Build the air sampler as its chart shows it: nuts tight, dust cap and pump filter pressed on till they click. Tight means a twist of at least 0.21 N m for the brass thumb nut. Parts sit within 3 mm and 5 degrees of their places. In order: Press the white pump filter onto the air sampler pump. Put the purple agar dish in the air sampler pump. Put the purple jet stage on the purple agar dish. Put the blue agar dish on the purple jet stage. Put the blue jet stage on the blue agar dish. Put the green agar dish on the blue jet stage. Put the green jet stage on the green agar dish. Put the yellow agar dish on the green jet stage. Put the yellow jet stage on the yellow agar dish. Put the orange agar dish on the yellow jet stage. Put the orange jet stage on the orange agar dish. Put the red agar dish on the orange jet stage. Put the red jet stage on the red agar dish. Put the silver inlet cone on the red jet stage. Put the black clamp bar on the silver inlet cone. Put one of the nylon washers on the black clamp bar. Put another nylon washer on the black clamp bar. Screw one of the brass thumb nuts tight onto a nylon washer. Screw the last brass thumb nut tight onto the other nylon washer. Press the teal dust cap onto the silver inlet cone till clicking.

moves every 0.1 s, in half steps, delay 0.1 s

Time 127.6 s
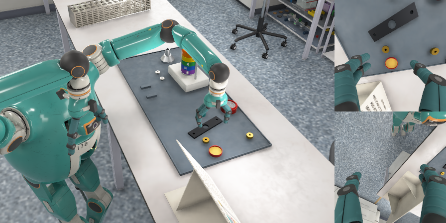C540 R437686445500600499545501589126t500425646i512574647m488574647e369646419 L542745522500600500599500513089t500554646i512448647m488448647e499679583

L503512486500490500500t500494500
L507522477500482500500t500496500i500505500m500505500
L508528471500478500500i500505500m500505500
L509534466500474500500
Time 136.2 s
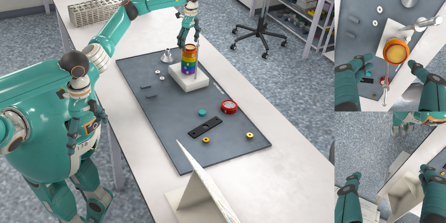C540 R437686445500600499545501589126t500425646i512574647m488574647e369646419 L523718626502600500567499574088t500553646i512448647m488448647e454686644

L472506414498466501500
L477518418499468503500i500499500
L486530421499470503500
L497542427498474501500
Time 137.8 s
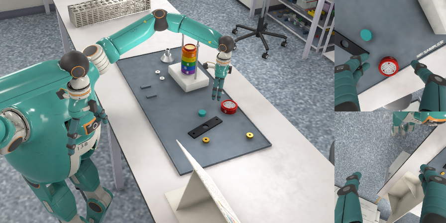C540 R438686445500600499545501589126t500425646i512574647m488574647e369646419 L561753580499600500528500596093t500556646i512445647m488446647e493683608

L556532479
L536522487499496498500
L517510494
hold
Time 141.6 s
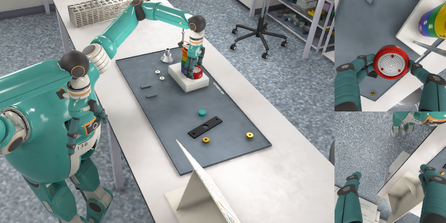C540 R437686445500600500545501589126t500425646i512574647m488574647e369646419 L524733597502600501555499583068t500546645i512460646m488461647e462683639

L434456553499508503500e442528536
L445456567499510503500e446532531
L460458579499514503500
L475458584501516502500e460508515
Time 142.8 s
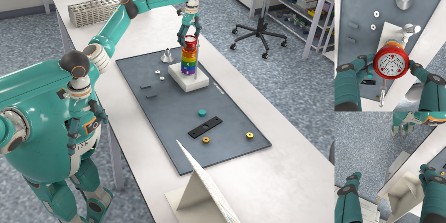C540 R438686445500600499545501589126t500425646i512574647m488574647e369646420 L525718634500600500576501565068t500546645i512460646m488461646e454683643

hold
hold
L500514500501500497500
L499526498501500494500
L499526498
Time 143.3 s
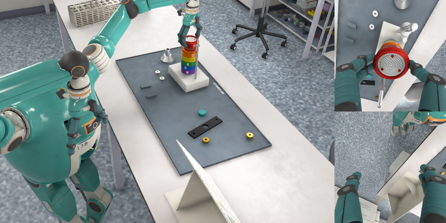C540 R438686445500600499545501589126t500425646i512574647m488574647e369646420 L526720634501600500576499565068t500546645i512460646m488461646e453684644

L500520500
L500514500
L500510500
L500508500
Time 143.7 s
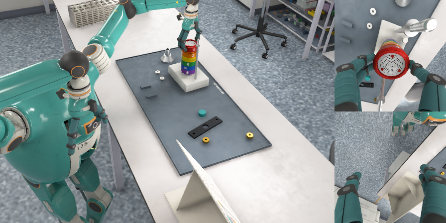C540 R438686445500600499545501589126t500425646i512574647m488574647e369646420 L526725634502600501576498565068t500546645i512460646m488461646e452684644

L500508500
hold
hold
L500504500
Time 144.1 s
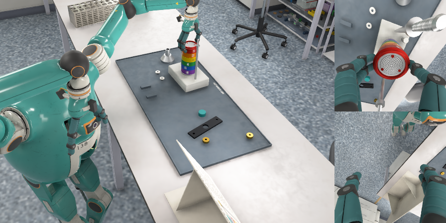C540 R437686445500600499545501589126t500425646i512574647m488574647e369646420 L526726634502600500576498565068t500546645i512461646m488461646e451684644

L500506500
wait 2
L500506500t500487499i500509499m500509499
L500506500500502500500t500496500i500503500m500503500
L500504500t500501500i500499500m500499500
L500498500500498500500t500502500i500498500m500498500
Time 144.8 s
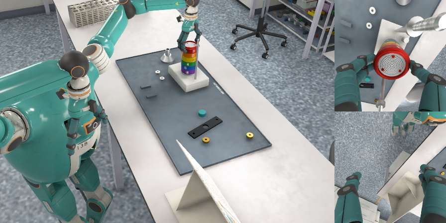C540 R437687445500600499545501589126t500425646i512574647m488574647e369646420 L526726634502600500576498565070t500548645i512460646m488461646e451684644

L500486500t500503500i500497500m500496500
L500472500t500504500i500496500m500496500
L498466497t500508500i500488500m500488500
L495468492t500505500
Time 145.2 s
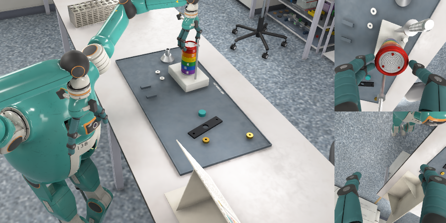C540 R437686445500600499545501589126t500425646i512574647m488574647e369646420 L525721633502600500575498566080t500553645i512455646m488456646e452683644

L491470482501496502500t500501500i500492500
L487470472501494502500
L483474461500494500500
L476480451498494501500
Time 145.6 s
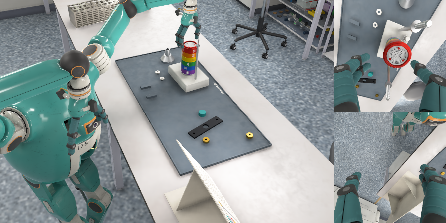C540 R438686445500600499545501589126t500425646i512574647m488574647e369646420 L523715628502600500573498568089t500554645i512448646m488448646e452683643

L470484436498492501500
L465484421501490502500e506506499
L465486414501492502500
L470490410
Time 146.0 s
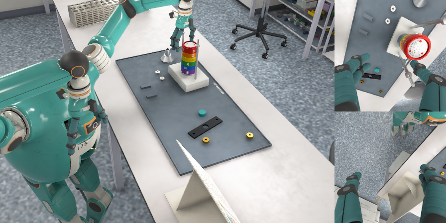C540 R437687445499600499545501589126t500425646i512574647m488574647e369646419 L515711611502600501569498573089t500554645i512448646m488448646e453683643

L472488407498502501500
L475486403
L475482400498504501500
L477482399
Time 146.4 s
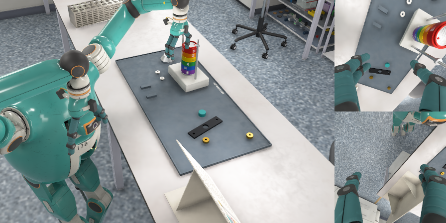C540 R437686445500600499545501589126t500425646i512574647m488574647e369646419 L509708590502600500570499572089t500554645i512448646m488448646e460680639

L478480401498504501500
L476480402499506503500
L475480400499506503500
L477480399500504500500e549470443
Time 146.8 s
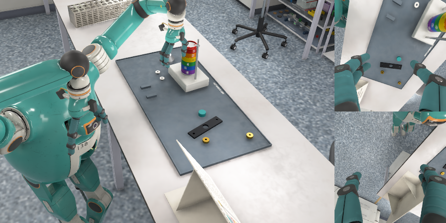C540 R437686445500600499545501589126t500425646i512574647m488574647e369646419 L504704568500600500572499569089t500554645i512448646m488448646e472675629

L478480401500504500500e544466439
L476480402498504501500
L477482403498504501500
L480482411498504501500
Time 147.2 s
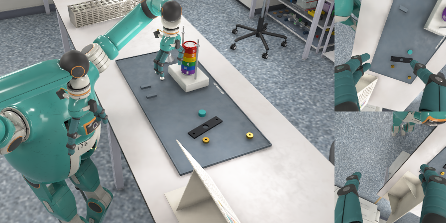C540 R437686445500600499545501589126t500425646i512574647m488574647e369646419 L498699546501600501574499567089t500554645i512448646m488448646e482668614

L483486431498504501500
L489490455
L496494479
L499498494
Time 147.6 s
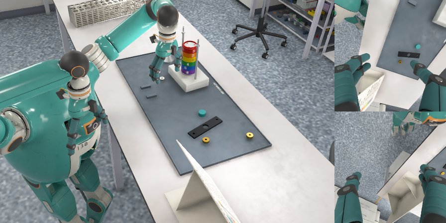C540 R437686445500600499545501589126t500425646i512574647m488574647e369646419 L496697535500600500575500566089t500554645i512448646m488448646e486665605

hold
hold
B500500501
B500500510
B500500527
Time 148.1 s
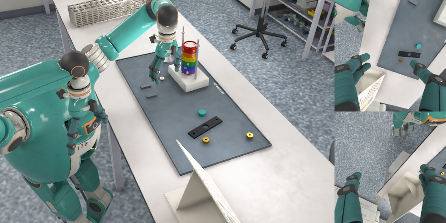C540 R438686446500600499544501590126t500425646i512574647m488574647e370646419 L495697536500600500575500566089t500554645i512448646m488448646e485665606

B499501544
B499501556
B499501559
B500501556
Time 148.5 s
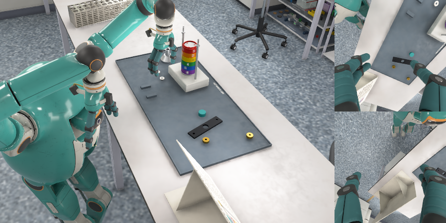C540 R450686455500600499530501595126t500425646i512574647m488574647e386646418 L492697553500600500563500577089t500554645i512448646m488448646e471665620

B500501546
B500500530
hold
hold
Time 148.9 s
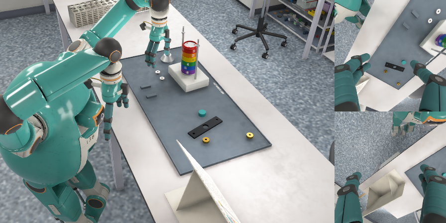C540 R456686462500600499520501598126t500425646i512574647m488574647e397646419 L489697563500600500556500583089t500554645i512448646m488448646e461665628

hold
hold
hold
L501506516t500491500i500506500m500506500
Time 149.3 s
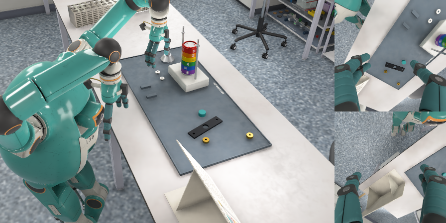C540 R456686461500600499521501598126t500425646i512574647m488574647e396646419 L489697563500600500556500583089t500554645i512448646m488448646e462665628

L501514532t500484500i500513500m500513500
L504524556i500513500m500513500
L507534576t500493500i500513500m500513500
L507538587t500498500i500512500m500512500
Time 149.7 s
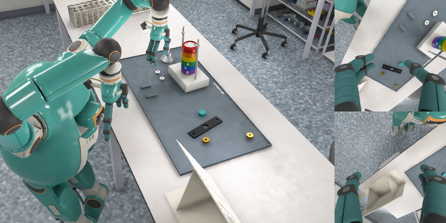C540 R456686461500600499521501598126t500425646i512574647m488574647e396646419 L490702574500600500556500583062t500539645i512461646m488460646e456670636

L508540592t500498500i500512500m500512500
L506540593t500489500i500505500m500505500
L508540592t500489500i500505500m500505500
L508540592t500498500i500502500m500502500
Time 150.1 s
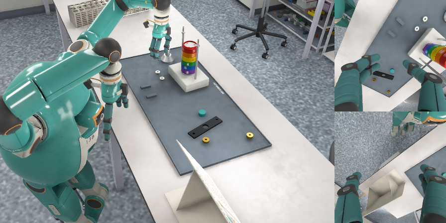C540 R456686461500600499521501598126t500425646i512574647m488574647e396646419 L492711595500600500556500583045t500532645i512470646m488470646e443676647

L508540592t500496499i500508499m500508499
L508538592i500501500m500501500
L508538592t500490498i500504499m500504499
L508540592t500499500i500500501m500500501
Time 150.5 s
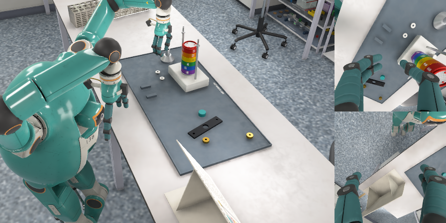C540 R456686461500600499521501598126t500425646i512574647m488574647e396646419 L494720615500600500556500583037t500528644i512474646m488474646e431680653

L508540592t500495499i500504499m500505499
L508540592500500500500t500503502i500498501m500498501
L508540592t500502501
L510540591e483510506
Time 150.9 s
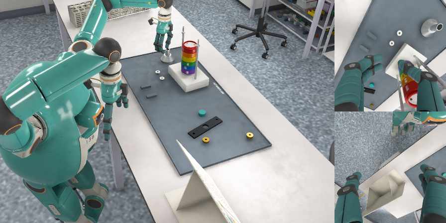C540 R456686461500600499521501598126t500425646i512574647m488574647e396646419 L496729636500600499556501583035t500527645i512474646m488475646e424681655

L510540591
L510538591
L506540593
L508540592
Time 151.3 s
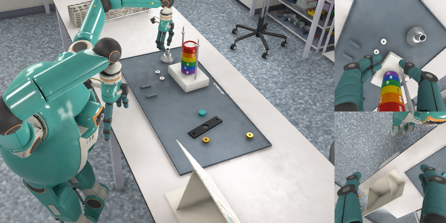C540 R456686461500600499521501598126t500425646i512574647m488574647e396646419 L498738656500600500556501583038t500528645i512473647m488473647e422682656

L510540591
L509538586
L508536580
L506528562
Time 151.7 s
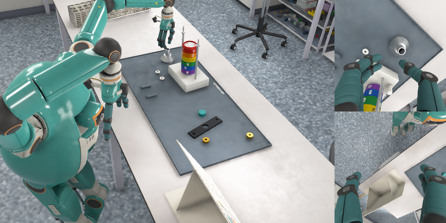C540 R456686461500600499521501598126t500425646i512574647m488574647e396646419 L499746676499600500556500583038t500528645i512473647m488473647e427683655

L505518542
L501508521
hold
hold
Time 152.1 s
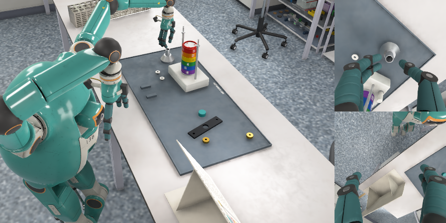C540 R456686461500600499521501598126t500425646i512574647m488574647e396646419 L500749681500600500556500583038t500528645i512473647m488473647e430684655

hold
hold
L502500499
hold
L502500499
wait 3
L502518499499502498500
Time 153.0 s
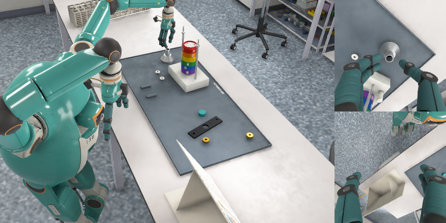C540 R456686461500600499521501598126t500425646i512574647m488574647e396646419 L500749681500600501556500583038t500528645i512473647m488473647e430684655

L504536495
L502544496
L502544499
L500534500
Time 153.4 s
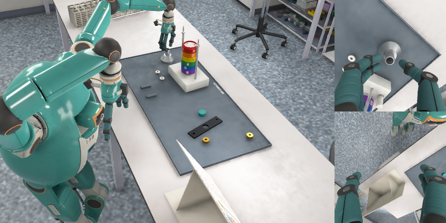C540 R456686461500600499521501598126t500425646i512574647m488574647e396646419 L501756680501600500557500582038t500528645i512473647m488473647e431685655

L500522500
L500512500
hold
hold
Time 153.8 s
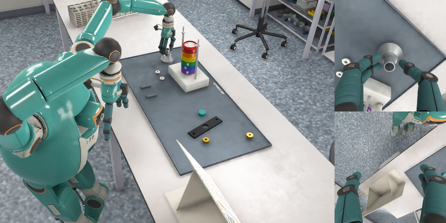C540 R456686461500600499521501598126t500425646i512574647m488574647e396646419 L501761681501600500557500582038t500528645i512473647m488473647e432685655

hold
Lt500495500i500505500m500505500
L502500499500502500500
Li500506500m500506500
L500500500500500500500t500495500i500506500m500506500
L500500500500498500500t500495500i500506500m500505500
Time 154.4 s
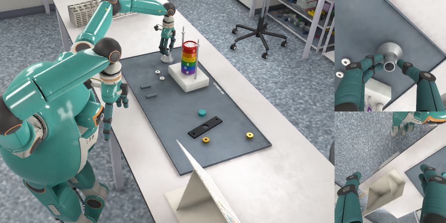C540 R456686461500600499521501598126t500425646i512574647m488574647e396646419 L501761680501600500558500582028t500523645i512478647m488478647e432685655

Li500506500m500506500
Lt500495500i500506500m500506500
Lt500495500i500503500m500506500
Lt500498499i500503499m500502499
